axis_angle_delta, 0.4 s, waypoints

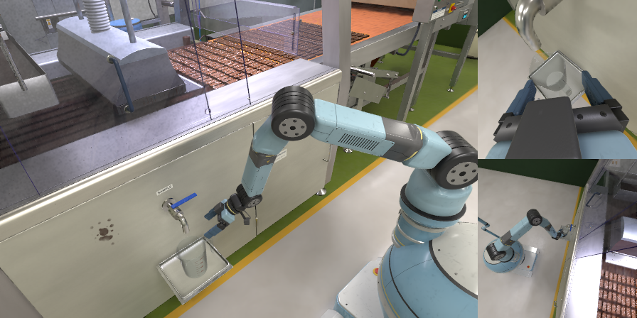R 737 520 623, 41 66 -63, 82 -57 -6, 94. Camera -26 924 1572, 64 -49 -59, -64 -77 -5

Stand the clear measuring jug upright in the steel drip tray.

done
